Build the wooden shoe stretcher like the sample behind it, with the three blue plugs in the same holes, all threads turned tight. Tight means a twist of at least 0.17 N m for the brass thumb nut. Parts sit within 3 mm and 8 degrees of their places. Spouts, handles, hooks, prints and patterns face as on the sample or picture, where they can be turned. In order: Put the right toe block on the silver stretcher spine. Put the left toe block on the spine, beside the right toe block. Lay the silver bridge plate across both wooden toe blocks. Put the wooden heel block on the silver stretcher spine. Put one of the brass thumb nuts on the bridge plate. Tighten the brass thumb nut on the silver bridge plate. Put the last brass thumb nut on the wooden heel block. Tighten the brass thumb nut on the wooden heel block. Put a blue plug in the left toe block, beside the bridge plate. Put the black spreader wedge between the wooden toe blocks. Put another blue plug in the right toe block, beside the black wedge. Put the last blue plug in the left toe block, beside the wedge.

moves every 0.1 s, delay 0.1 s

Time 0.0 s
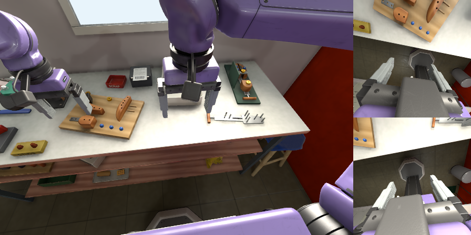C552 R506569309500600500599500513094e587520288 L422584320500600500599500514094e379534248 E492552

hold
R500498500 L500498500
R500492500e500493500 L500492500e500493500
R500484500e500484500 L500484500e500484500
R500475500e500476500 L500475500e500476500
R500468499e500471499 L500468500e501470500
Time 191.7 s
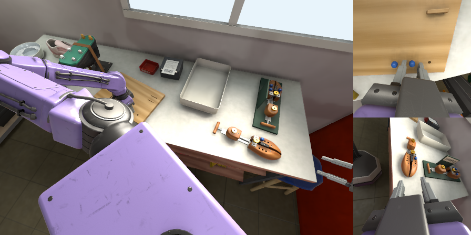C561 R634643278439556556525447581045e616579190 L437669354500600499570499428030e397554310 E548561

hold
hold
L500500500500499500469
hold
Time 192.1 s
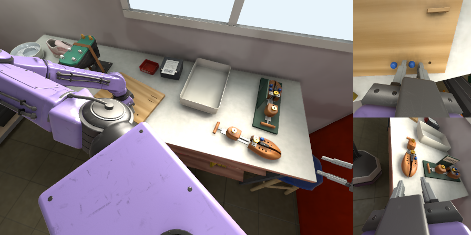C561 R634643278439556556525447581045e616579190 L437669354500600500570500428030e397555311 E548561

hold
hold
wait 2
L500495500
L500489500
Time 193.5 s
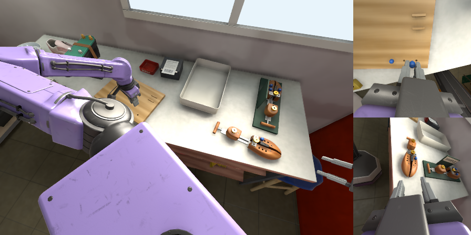C561 R634643278439556556525446581045e616579190 L450652355500600500572500431015e397550308 E548561

L572481496500497500500
L573484491500496500500
L573486486500496500500
L572488482500496499500
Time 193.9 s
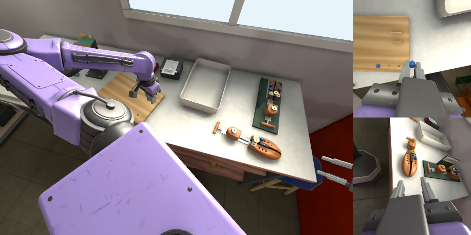C561 R634643278439556556525447581045e616579190 L473645354499600500575500434015e402555321 E548561

L572490478500497499500
L571492476500496499500
L571493475
L571494474500496500500
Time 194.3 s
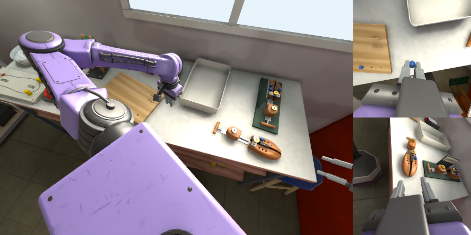C561 R634643278439556556525447581045e616579190 L495642347500600499577500437015e413566337 E548561

L570495473500496500500
L570495472501496500500e570539531
L570496471501496499500e572535524
L570497469e576532517
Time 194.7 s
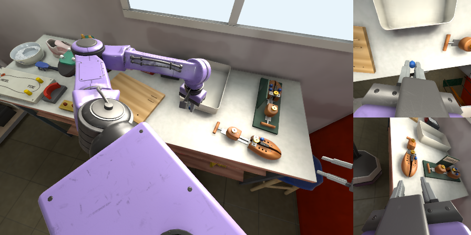C561 R634643278439556556525447581045e616579190 L517641339499600499580501440015e432579349 E548561

L570499469500497499500e577525511
L569500468500496499500e578521504
L568501468500496499500e577515498
L568502467500496499500e576512492
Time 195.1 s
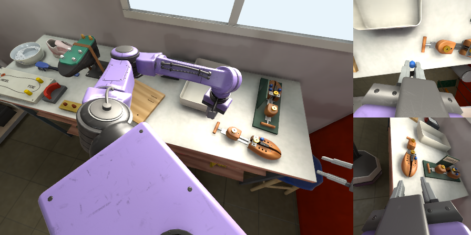C561 R634643278439556556525447581045e616579190 L540641329499600500582500443015e457588354 E548561

L568503466500497499500e574509487
L567504465500497499500e573507481
L567506465500497499500e570507475
L566507465500496499500e567505470
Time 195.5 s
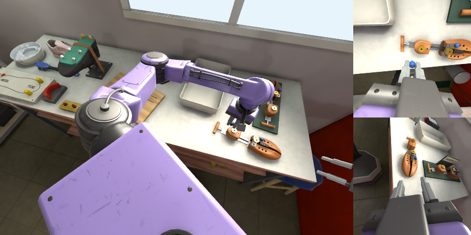C561 R634643278439556556525447581045e616579190 L561642319499600500584500446015e481592351 E548561

L566509465500496499500e564503465
L564512464500496499500e561504459
L562516464500496499500e557505454
L558519466500496499500e549506452
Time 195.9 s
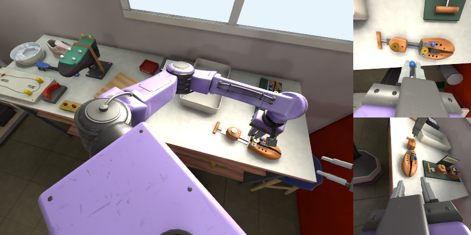C561 R634643278439556556525447581045e616579190 L582645308499600500586501450015e502593340 E548561

L546522473
L532522482500497499500
L517517491
hold
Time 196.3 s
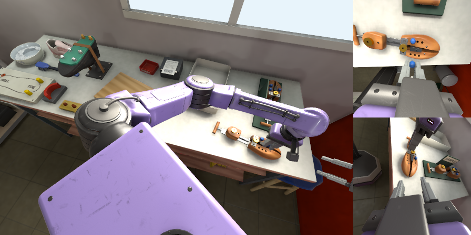C561 R634643278439556556525447581045e616579190 L596651299499600500588501453015e516594326 E548561

L502505500500499499500
hold
hold
hold
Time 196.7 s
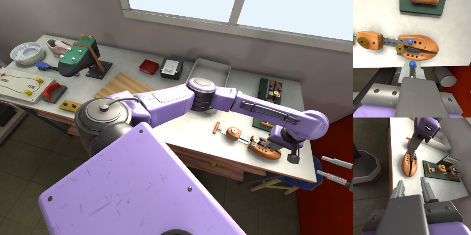C561 R634643278439556556525447581045e616579190 L597653298500600500589500454015e518595324 E548561

L500514501
L500525501e499512494
L500527501e499513493
L501520501
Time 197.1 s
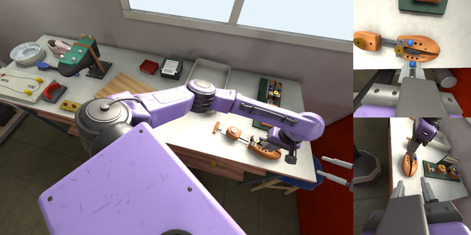C561 R634643278439556556525447581045e616579190 L597657299499600500589500454015e518596323 E548561

L500512500
L500508500
L500507500
L500507500
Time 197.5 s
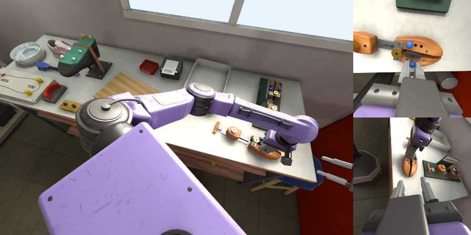C561 R634643278439556556525447581045e616579190 L598661299500600500589500454015e517599322 E548561

L500506500
hold
hold
L500504500
hold
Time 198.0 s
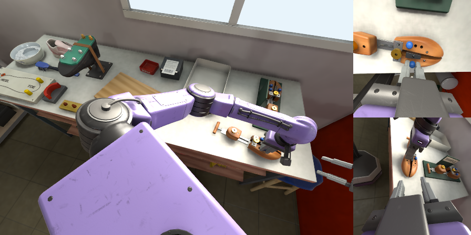C561 R634643278439556556525446581045e617579190 L598662299500600500589500454015e518599322 E548561

hold
L500510500
L500516500
L500518500
L500515500
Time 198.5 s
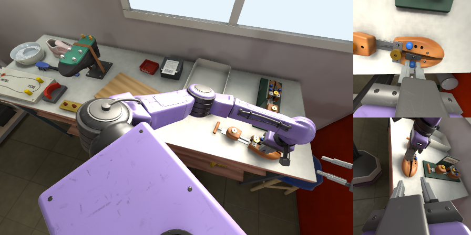C561 R634643278439556556525446581045e617579190 L598664299500600500589500454015e518599321 E548561

L500507500
L500502500e498504499
L500501500
hold
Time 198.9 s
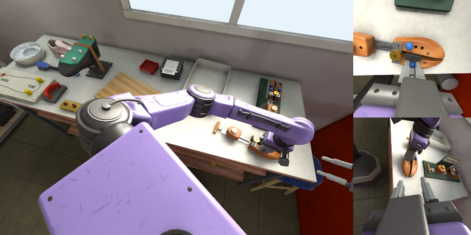C561 R634643278439556556525446581045e617579190 L598664299500600500589500454015e518600321 E548561

hold
hold
hold
L500501500500501500510
L500501500500501500506
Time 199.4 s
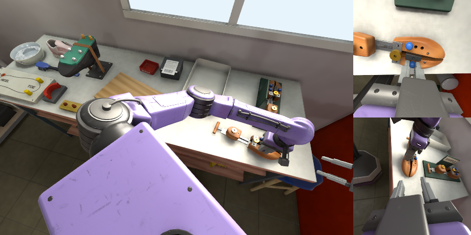C561 R634643278439556556525447581045e616579190 L598665299500600500589500454015e517600321 E548561

hold
L500500500500500500500
L499498500
L499490500
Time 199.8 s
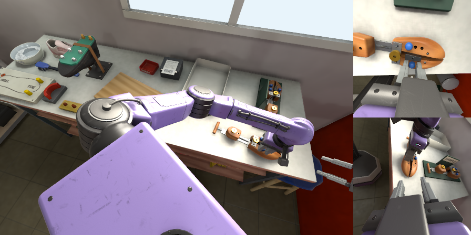C561 R634643278439556556525447581045e616579190 L597665299500600500588500453021e517600321 E548561

L498480501
L488471507
L475467515e479491532
L459469523500501500500e466494542
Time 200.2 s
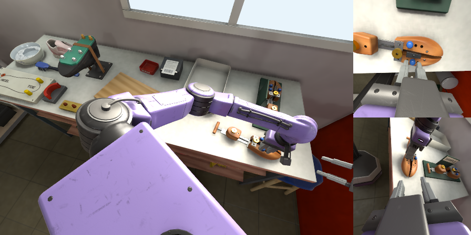C561 R634643278439556556525447581045e616579190 L597660299500600500588500453021e516598323 E548561

L447474529e454496547
L440480533e447495547
L436485534500501501500e442495543
L435488534500501501500e438495538
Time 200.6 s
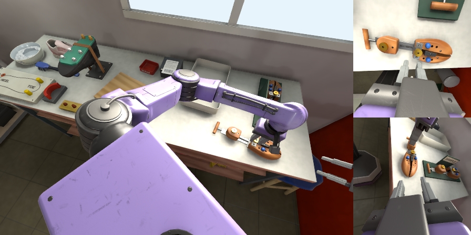C561 R634643278439556556525447581045e616579190 L583651307501600500588499453021e504597337 E548561

L434491533500502501509e436494533
L433492533e433493528
L433493533e431491523
L432494532500501501500e429489517
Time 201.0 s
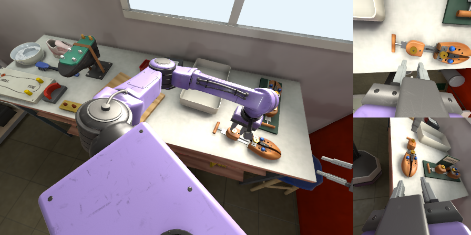C561 R634643278439556556525447581045e616579190 L562648318501600500587499451030e484595349 E548561

L432496531e427487512
L432497531500501501500e426485506
L432498531e425482500
L431498530499502501500e425477494
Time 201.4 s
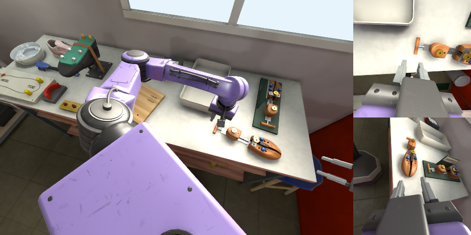C561 R634643278439556556525447581045e616579190 L542646328501600500587499450030e461591353 E548561

L431498530e426473488
L431499529
L431500529500501501500
L431500528500501501500
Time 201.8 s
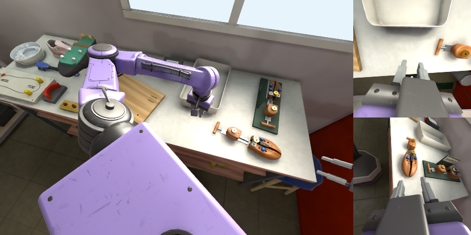C561 R634643278439556556525447581045e616579190 L520645337501600500586499449030e437584351 E548561

L431500527
L430501526500501501500
L430502526500501501500
L430503525e458458455
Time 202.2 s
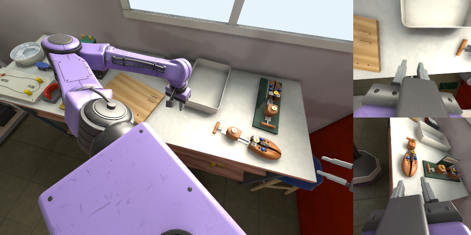C561 R634643278439556556525447581045e616579190 L498645346500600500586499448030e417570341 E548561

L431503524500501500500e466461455
L430504522500502500500
L429505520
L428506517
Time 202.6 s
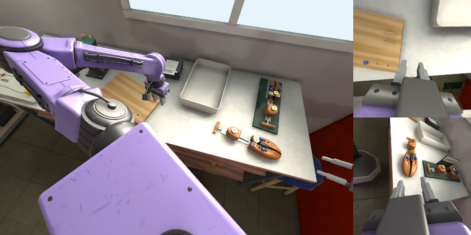C561 R634643278439556556525447581045e616579190 L476647354500600499585499447030e405558326 E548561

L428508514
L428509512501501501500
L429511510
L430515508500502501500
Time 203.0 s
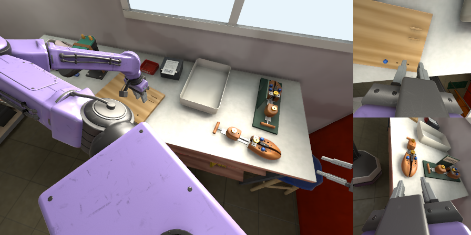C561 R634643278439556556525447581045e616579190 L454649359500600500584499446030e399551313 E548561

L435518506
L448521503500502500500
L463521501
L480515500
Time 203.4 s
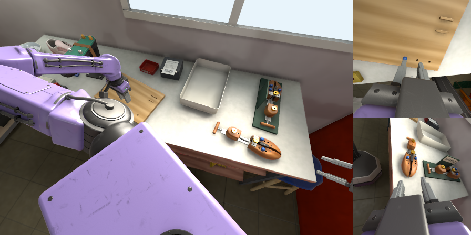C561 R634643278439556556525447581045e616579190 L433654361500600499583500445030e396550305 E548561

L490508500
L497503500
hold
hold
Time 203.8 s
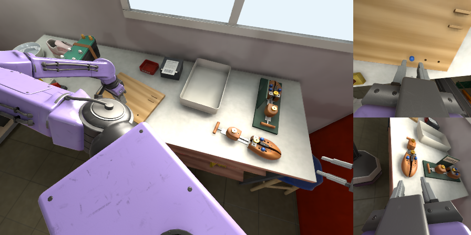C561 R634643278439556556525447581045e616579190 L428658361500600500583500444030e395551304 E548561

L500515501
L500528501
L501534501
L500529500
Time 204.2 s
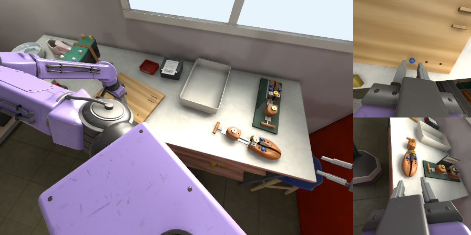C561 R634643278439556556525446581045e616579190 L428663362500600500583500444030e396552307 E548561

L500519500
hold
hold
hold
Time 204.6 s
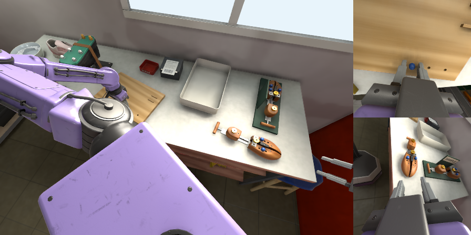C561 R634643278439556556525447581045e616579190 L428669361500600500583500444030e397555311 E548561

L500501500
L500501500500500500470
hold
hold
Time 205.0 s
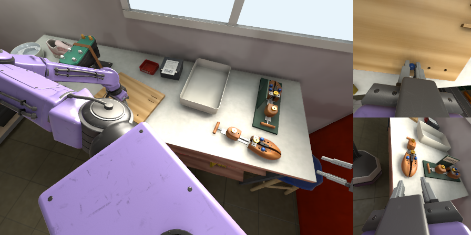C561 R634643278439556556525447581045e616579190 L428670361500600500583500444016e397555311 E548561

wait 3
L500494500
L500489500
L500482500
L502476500
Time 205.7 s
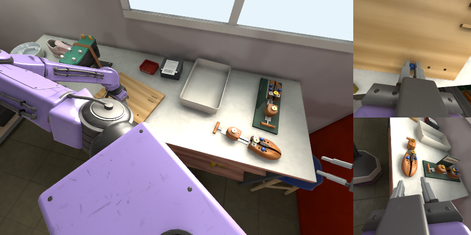C561 R634643278439556556525447581045e616579190 L428668361500600500583500444015e396555310 E548561

L512468499
L525461498500499500500
L542461496
L556465494
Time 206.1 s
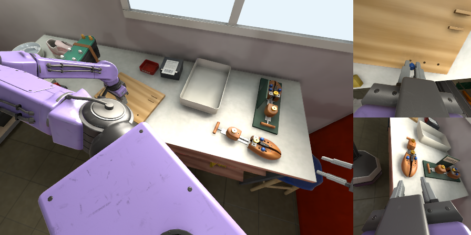C561 R634643278439556556525447581045e616579190 L431659361500600500583500444015e396551306 E548561

L566472492500499500500
L571478490
L573482489
L573485487500499500500
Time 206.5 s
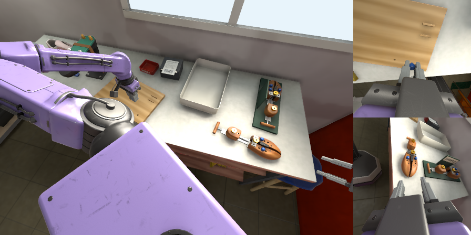C561 R634643278439556556525447581045e616579190 L450649359499600500584501445015e398550311 E548561

L573487484
L573489482500498499500
L574490481
L573492480
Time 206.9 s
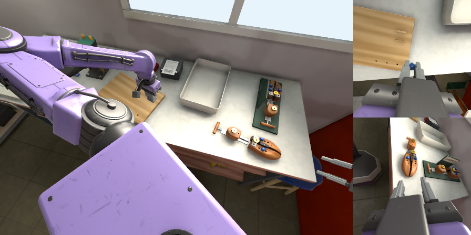C561 R634643278439556556525447581045e616579190 L473645355499600500584501446015e403555324 E548561

L573493478
L573494478500499500500
L573495477500498500500
L573495477
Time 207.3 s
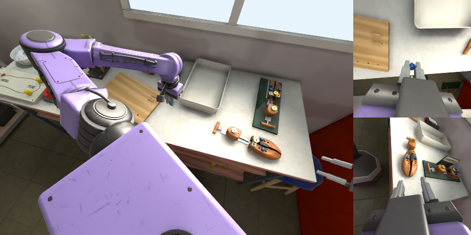C561 R634643278439556556525447581045e616579190 L496643348500600500585500447015e415568339 E548561

L573496476e568545532
L573497476500499499500e573541525
L573498475500499499500e575535519
L573499475e578529512
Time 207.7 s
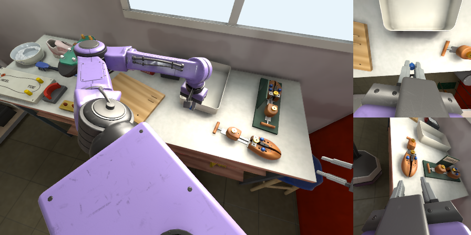C561 R634643278439556556525447581045e616579190 L519641341499600500586501448015e436583350 E548561

L573500475501499499500e579523506
L573500475e578518500
L572501474500499499500e577513494
L572502474500499499500e575510488
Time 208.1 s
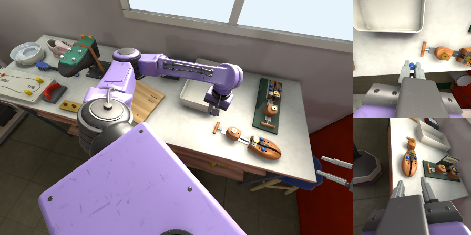C561 R634643278439556556525447581045e616579190 L542641333499600500586501450015e461591353 E548561

L571503473e573508482
L571505473500498499500e571505477
L571506473e569504471
L571508473e567502465
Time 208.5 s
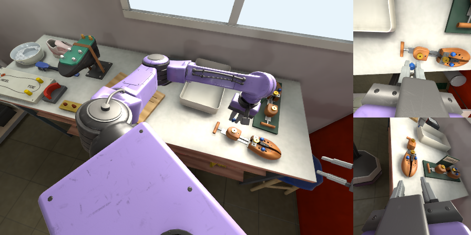C561 R634643278439556556525447581045e616579190 L565642325499600500587501450015e485593349 E548561

L571509473500499499500e565501459
L570511473e563500452
L568515474500499499500e560498446
L564519476e555496441
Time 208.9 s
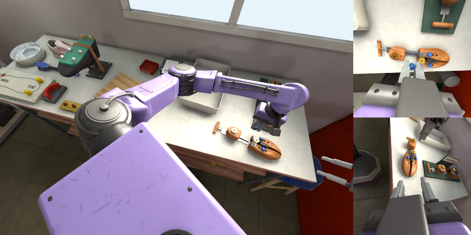C561 R634643278439556556525447581045e616579190 L587645316499600499588501452015e506594337 E548561

L551522481501499498500e543496447
L535522487501499498500
L519516493
L508510498
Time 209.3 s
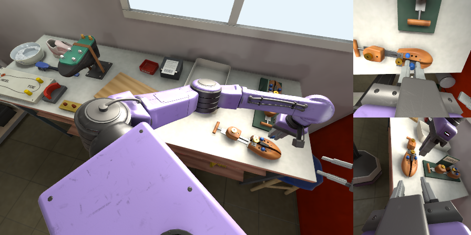C561 R634643278439556556525447581045e616579190 L605651309499600500588501453015e522592319 E548561

hold
hold
hold
L500500501
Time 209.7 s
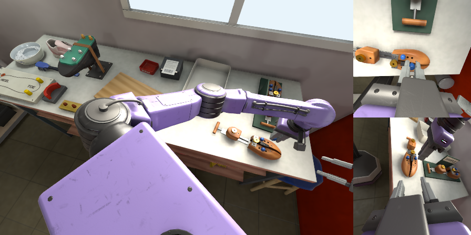C561 R634643278439556556525447581045e616579190 L607653308500600500588500453015e524592316 E548561

L500507501500499500500
L500519501
L500525501500499500500
L501522501
